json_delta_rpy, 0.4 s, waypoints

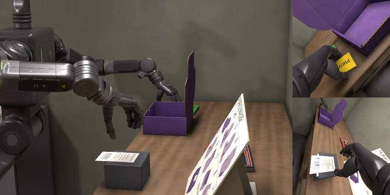R 377 -362 1018, 13 16 -98, 60 77 20, 60, tips 15 9 124, 21 84 125, 4 84 126, -12 85 122, -28 87 109. L 501 433 867, 0 -1 -100, -89 46 0, 53, tips 15 -8 124, 21 -76 125, 4 -76 125, -13 -76 121, -28 -90 109. Base. Camera 513 -1616 1398, -5 97 -22, 100 5 -2

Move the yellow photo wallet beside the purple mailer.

{"right": {"position": {"x": -0.4, "y": -0.3, "z": 0.1}, "thumb": {"thumb_x": 0.1, "thumb_y": 0.1, "thumb_z": 0.0}, "index": {"index_x": 0.1, "index_y": 0.6, "index_z": -0.1}, "middle": {"middle_x": 0.0, "middle_y": 0.7, "middle_z": -0.2}, "ring": {"ring_x": 0.0, "ring_y": 0.2, "ring_z": 0.0}, "little": {"little_x": -0.2, "little_y": 0.1, "little_z": 0.0}}, "left": {"position": {"x": 0.1, "y": -2.0, "z": 0.0}, "rotation": {"roll": 0.1, "pitch": 0.0, "yaw": 0.0}, "grip": 0.40, "thumb": {"thumb_x": -0.3, "thumb_y": -17.5, "thumb_z": -0.8}, "index": {"index_x": -0.5, "index_y": 10.4, "index_z": -1.2}, "middle": {"middle_x": 0.2, "middle_y": 4.4, "middle_z": -0.9}, "ring": {"ring_x": 0.1, "ring_y": 1.0, "ring_z": 0.2}, "little": {"little_x": 0.0, "little_y": -0.1, "little_z": 0.1}}, "base": {"forward": -0.1, "left": 0.4, "turn_left": 0.0}}
